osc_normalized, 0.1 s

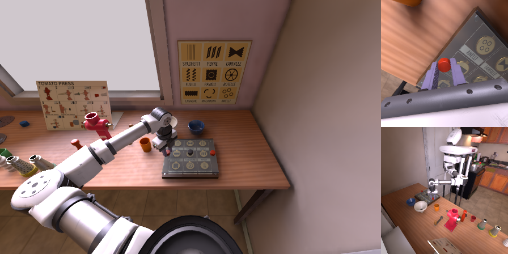R 668 116 57, 0 1 -100, 78 -63 -1, 26. Base. Head 0 43. Camera 252 0 615, 73 0 -68, 0 -100 0

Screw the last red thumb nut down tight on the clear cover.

[0.000, 0.000, 0.000, 0.003, -0.002, -0.326, 0.77, 0.000, 0.000, 0.000, 0.000, 0.000]
